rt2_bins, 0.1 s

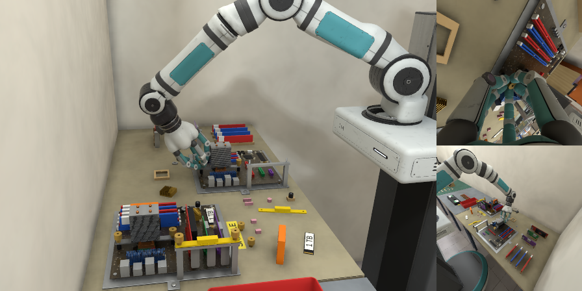R 536 -194 850, -51 -15 -85, -81 41 42, 13, tips 0 -12 146, 14 -5 146, 9 16 145, -9 11 147, -11 -4 146. Base. Camera 681 845 1332, -18 -91 -38, -98 19 1

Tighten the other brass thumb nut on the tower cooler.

0 128 128 128 128 127 127 255 128 128 128 128 128 128 128 128 128 128 128 128 128 128 128 128 128 128
